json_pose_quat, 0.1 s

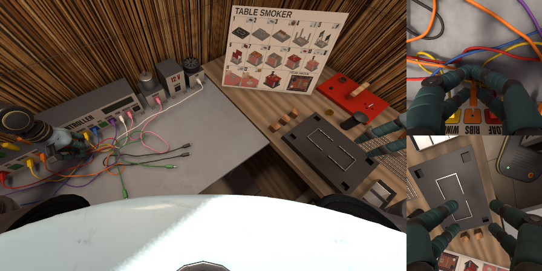R 260 -421 214, 0 0 -100, -30 96 0, 40, tips 18 -28 131, 19 28 131, -19 28 131, -19 -29 131. L 305 449 41, 0 0 -100, -56 83 0, 0, tips 19 1 129, 19 -7 131, -19 -11 130, -19 10 129. Base. Head 0 63. Camera 115 0 543, 45 0 -89, 0 -100 0
{"right": {"position": [0.260, -0.421, 0.214], "rotation": [0.001, -0.150, 0.989, 0.000], "gripper": 0.040, "thumb": [0.018, -0.028, 0.131], "index": [0.019, 0.028, 0.131], "middle": [-0.019, 0.028, 0.131], "ring": [-0.019, -0.029, 0.131]}, "left": {"position": [0.305, 0.449, 0.041], "rotation": [0.001, 0.292, -0.956, 0.001], "gripper": 0.000, "thumb": [0.019, 0.001, 0.129], "index": [0.019, -0.007, 0.131], "middle": [-0.019, -0.011, 0.130], "ring": [-0.019, 0.010, 0.129]}, "base": [0.000, 0.000, 0.000], "head": [-0.001, 1.101]}

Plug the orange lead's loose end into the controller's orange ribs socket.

{"left": {"position": [0.306, 0.449, 0.040], "rotation": [-0.001, 0.291, -0.957, -0.001], "thumb": [0.019, -0.032, 0.098], "index": [0.019, 0.041, 0.076], "middle": [-0.019, 0.035, 0.083], "ring": [-0.019, -0.035, 0.083]}}
